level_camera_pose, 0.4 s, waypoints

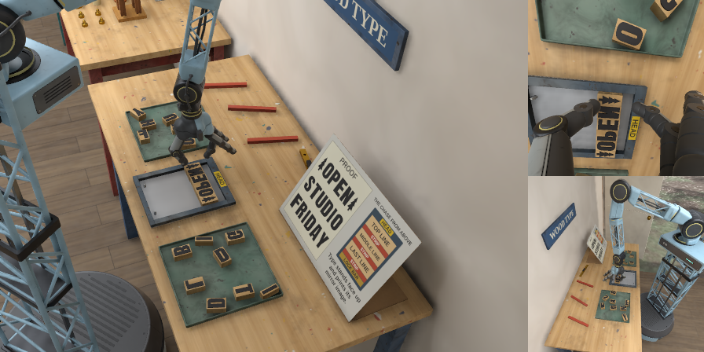R -151 1211 1291, 3 100 3, 90 -4 44, 53, tips 0 -39 176, 30 116 165, 0 38 178, -30 115 165. Base. Camera 2139, 4 71 71, 100 -5 0
R462803573503600503590496544053t500500500i500500500m500500500r500500500 B500500500

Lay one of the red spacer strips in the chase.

R482800586501600503565497576055t500499500i500509493r500508493
